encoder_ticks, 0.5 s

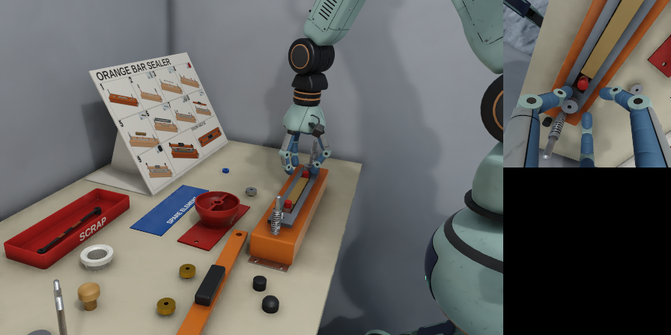R joints 15 20 123 5 27 -29, 358 -102 77, -1 0 -100, 99 17 -1, 47, tips 0 -34 147, 26 15 147, -26 15 147. Torso joints 212. Base. Camera 51 748 437, 42 -82 -38, -88 -48 7
2214,2280,3448,2105,2357,1722,47,0,-34,147,26,15,147,-26,15,147,212,0,0,2048

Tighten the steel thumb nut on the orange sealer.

2259,2272,3470,2131,2347,1438,43,0,-30,146,26,15,147,-26,15,147,212,0,0,2048
